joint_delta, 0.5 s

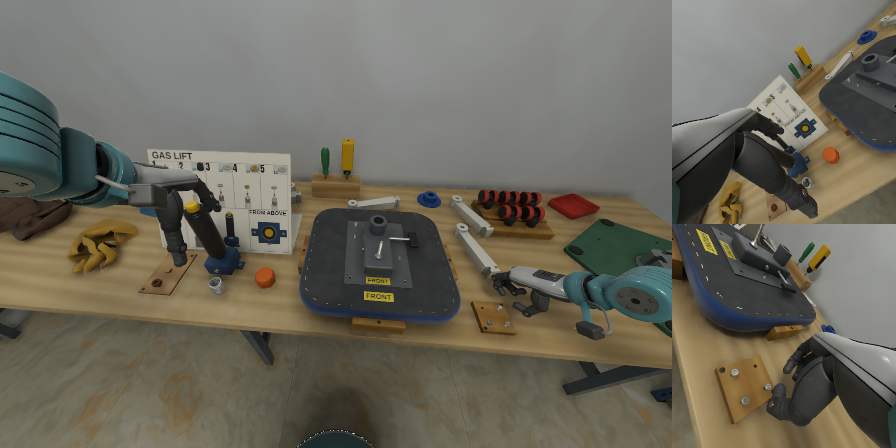R joints 87 89 -108 111 80 -26 -1, 425 -407 834, -1 1 -100, 91 42 0, 10, tips 17 29 106, 18 65 108, 6 44 74. L joints 130 64 -99 139 77 -82 76, 416 225 1081, 0 0 -100, -100 0 0, 96, tips 15 12 123, 21 -106 124, 4 -106 125. Torso joints 278. Base. Camera 162 1 1337, 72 1 -69, 1 -100 0

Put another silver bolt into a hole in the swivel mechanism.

R489492495492494515500501t500499500i500500500m500500500 B500500500
